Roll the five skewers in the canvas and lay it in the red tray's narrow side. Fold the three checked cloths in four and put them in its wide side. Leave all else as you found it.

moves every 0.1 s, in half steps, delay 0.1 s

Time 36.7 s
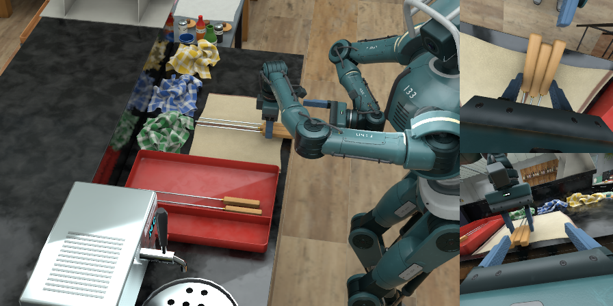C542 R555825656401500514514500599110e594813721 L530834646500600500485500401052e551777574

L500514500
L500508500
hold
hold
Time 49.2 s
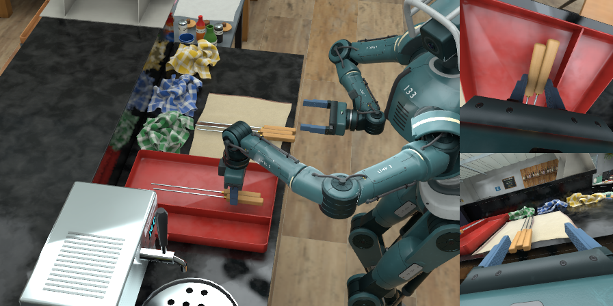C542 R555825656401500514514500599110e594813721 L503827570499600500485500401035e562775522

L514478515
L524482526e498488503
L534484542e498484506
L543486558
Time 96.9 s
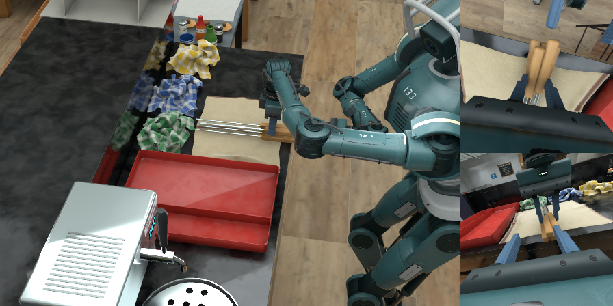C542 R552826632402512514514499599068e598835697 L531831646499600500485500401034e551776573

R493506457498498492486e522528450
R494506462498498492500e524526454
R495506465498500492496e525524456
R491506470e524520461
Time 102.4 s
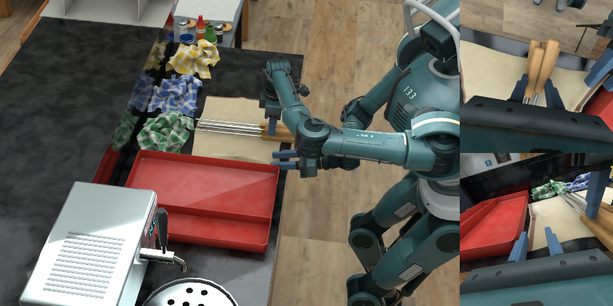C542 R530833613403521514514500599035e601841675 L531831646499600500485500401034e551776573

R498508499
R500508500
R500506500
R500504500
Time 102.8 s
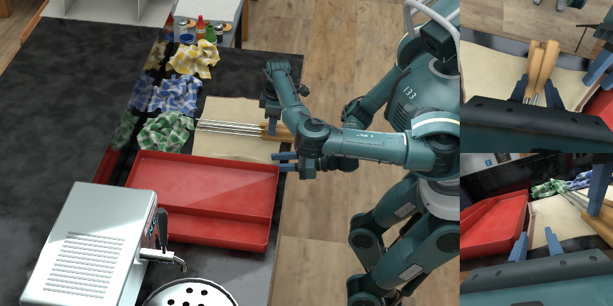C542 R530835612403521514514500599035e601842676 L531831646499600500485500401034e551776573

hold
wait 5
R501502503501500498497
R499502504
R501502506
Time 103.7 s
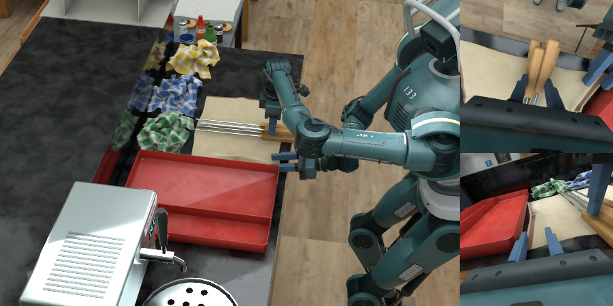C542 R530835613403521514514500599032e601842676 L531831646499600500485500401034e551776573

R501502506500500500497
R500502507
R500502507500500500497
R501502506
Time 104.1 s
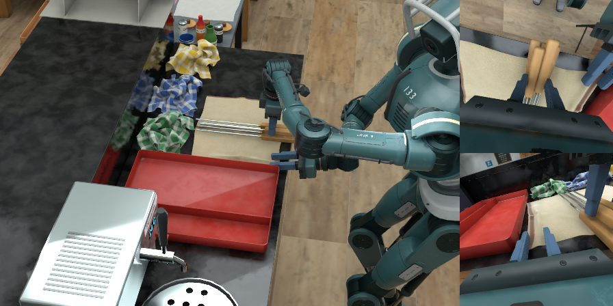C542 R530835614403521514514500599026e602842677 L531831646499600500485500401034e551776573

R501502506501500498497
R501502506
R499502504500502500497
R499502504
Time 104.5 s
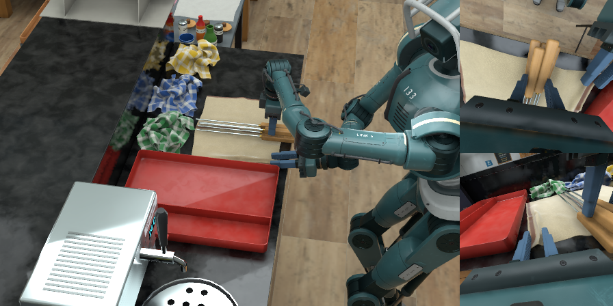C542 R530835615403521514514500599020e602842678 L531831646499600500485500401034e551776573

R501502506501500498497
hold
R499502502500500500497
R500502500
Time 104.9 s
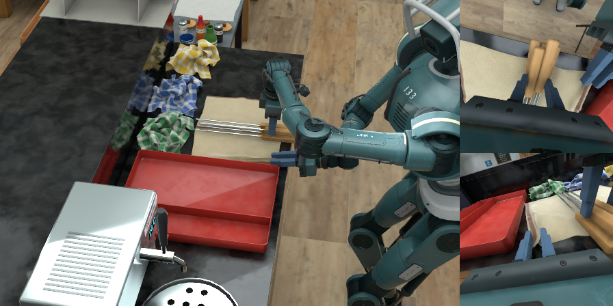C542 R530835616403521514514500599015e602842679 L531831646499600500485500401034e551776573

R500502500500500500497
hold
R500502500501500498497
hold
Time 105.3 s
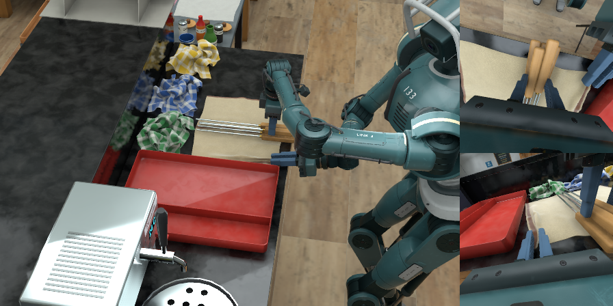C542 R530835616403520514514500599009e602842679 L531831646499600500485500401034e551776573

R500502500498500499497
hold
hold
hold
R500500500501500498497
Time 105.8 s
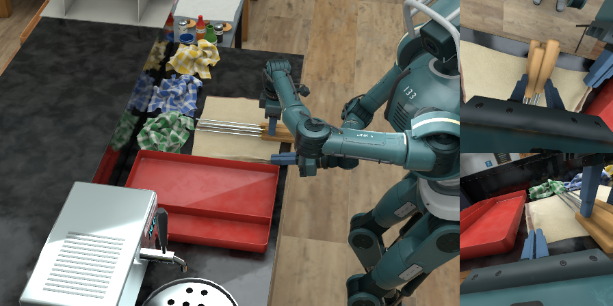C542 R530835616403521514514500599003e602842679 L531831646499600500485500401034e551776573

hold
hold
R500502500500500500506
hold
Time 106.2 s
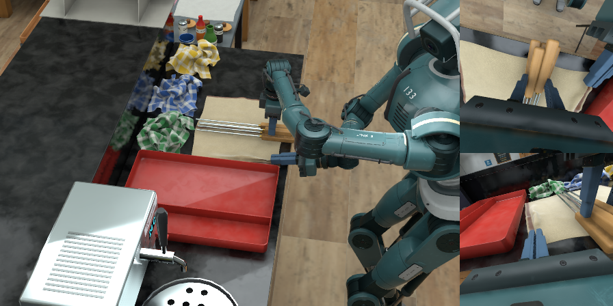C542 R530835616403521514514499599002e602842679 L531831646499600500485500401034e551776573

hold
hold
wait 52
L500500500500500500510
L500500500500498500509
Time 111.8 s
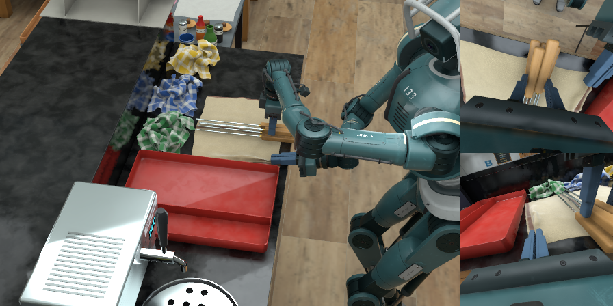C542 R530835616403521514514499599003e602842679 L531831646499600500485500401034e551776573

hold
hold
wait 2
R500498500 L500482500
R499494502 L498466499
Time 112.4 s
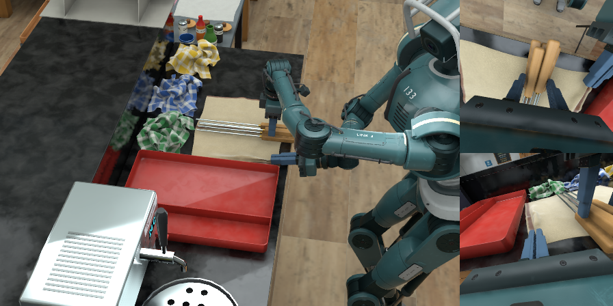C542 R530835616403521514514499599003e602842679 L531831646499600500486500401043e551776573

R499490502 L498466499
R499490502 L494474498
R500490500 L480484494502502508500
R502490501 L464494485502502518500
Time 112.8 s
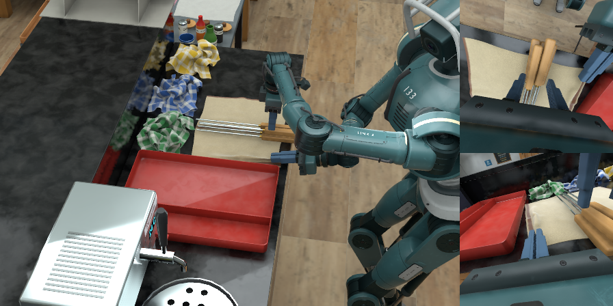C542 R530833616403521514514499599003e602842679 L531825645499600500486500401043e551773573

L442498475504500522500
L426498467504500522500
L415496462504500522500e498490467
L410496461504500522500
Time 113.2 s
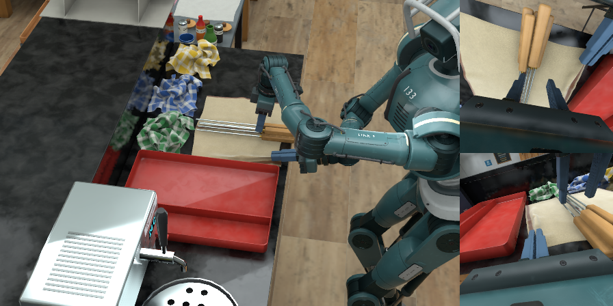C542 R530832616403521514514499599003e601841679 L521824641486599502485500401043e550772567

L412496462503500524500
L423498467504500522500
L433502474503500517500
L441506477501500513500
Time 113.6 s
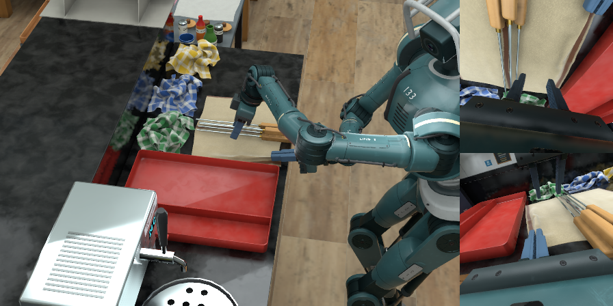C542 R530832616403521514514499599003e601842679 L501823632468594505485500401043e550771561

L449512480502500511500
L450518481503500509500
L452524482502500508500
L455526484500500510500e500508500
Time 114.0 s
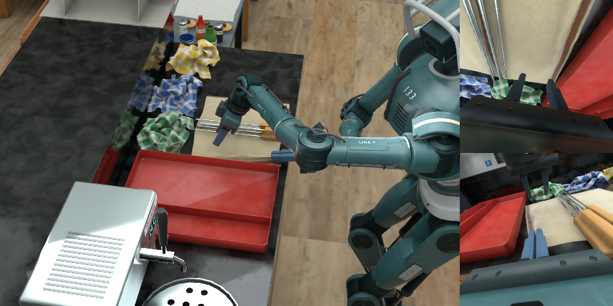C542 R530832616403521514514499599003e601842679 L489826626460591506485500401043e550774559

L459530486500500510500
L463530487502500508500
L478522493
L492506497501500503500
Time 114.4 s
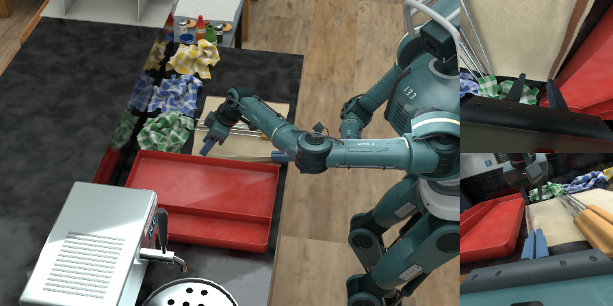C542 R530832616403521514514499599003e601842679 L479832623454589506485499401043e550777560

hold
hold
L500504500
L499508497
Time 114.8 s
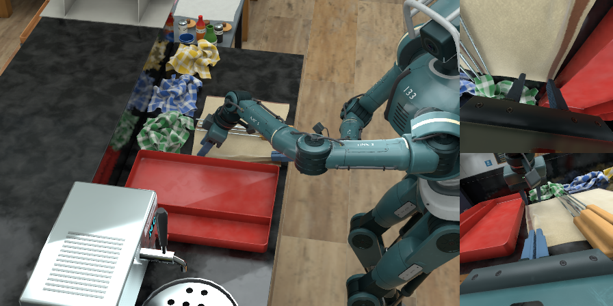C542 R530832616403521514514499599003e601842679 L478833622453588507485499401043e550778560

L499510497
L499508497
L500508500
L500508500
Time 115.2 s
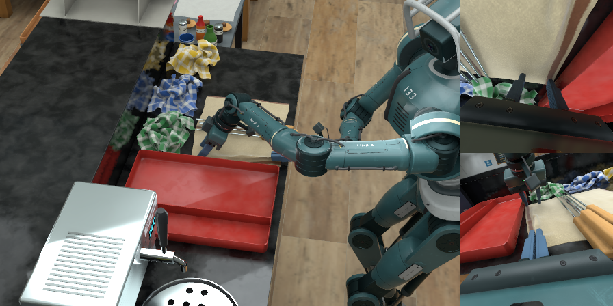C542 R530832616403521514514499599003e601842679 L478835622453588507485499401043e550779559

L500508500
L500506500
hold
hold
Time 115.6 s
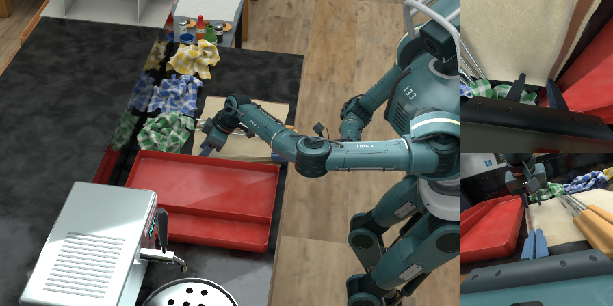C542 R530832616403521514514499599003e601842679 L478836622453588506485499401043e550780559

hold
L501502503501500498497
L502504504
L501504506500500500497
L501504506
